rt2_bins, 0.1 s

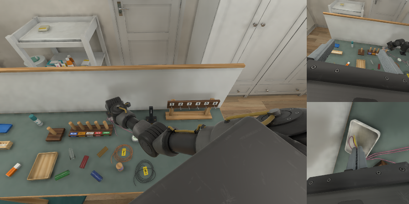R 689 -110 27, 41 6 -91, -90 -13 -42, 1. L 454 464 533, 84 -41 -36, -48 -86 -13, 110. Base. Head -33 50. Camera 115 -42 778, 54 -35 -77, -55 -84 0

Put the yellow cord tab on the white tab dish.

0 128 128 128 128 128 128 222 128 128 128 128 128 128 0 128 128 128 128 128
